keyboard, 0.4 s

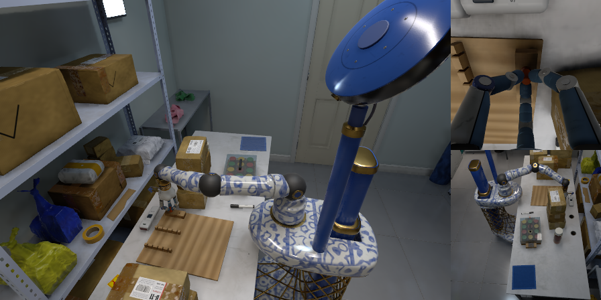R -330 979 916, 0 100 1, 68 -1 74, 8, tips 0 -11 146, 11 7 146, -10 5 146. Base. Camera 1041, -2 56 83, 100 3 0

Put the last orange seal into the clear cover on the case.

> d8 r44 s11 x8 thumb 0 2 -1 index -2 -1 -2 middle 1 -2 -2
